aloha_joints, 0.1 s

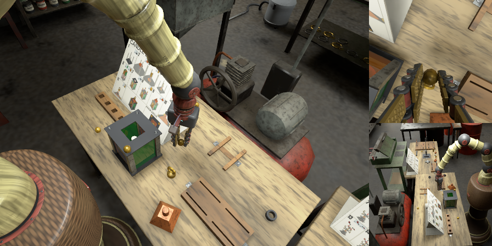R joints 18 19 38 95 0 28 -37, 524 -163 158, 0 0 -100, 32 -95 0, 23. Torso joints 352. Camera 139 -424 863, 51 34 -79, 61 -79 6
[0.320, 0.333, 0.656, 1.660, -0.002, 0.490, -0.648, 0.18, 0.352]

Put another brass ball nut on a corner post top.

[0.292, 0.245, 0.629, 1.715, -0.004, 0.556, -1.029, 0.13, 0.351]
